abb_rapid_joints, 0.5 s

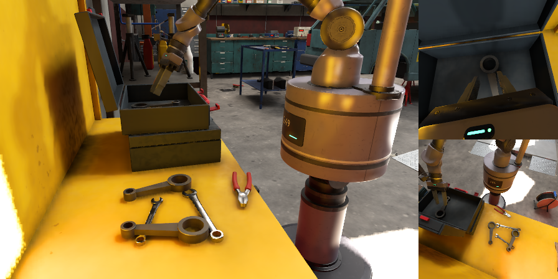R joints 36 45 92 -119 -39 102, 576 -262 191, 51 16 -85, 20 -98 -6, 48. Torso joints 102. Camera 601 823 410, -19 -91 -36, -98 20 0
MoveAbsJ [36.3,45.4,91.6,-118.9,-38.8,101.9], vmax, fine, tool0;
g_MoveTo 48.3;
Set_torso [102.0];

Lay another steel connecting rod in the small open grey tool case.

MoveAbsJ [28.0,32.1,107.1,-104.0,-31.4,90.1], vmax, fine, tool0;
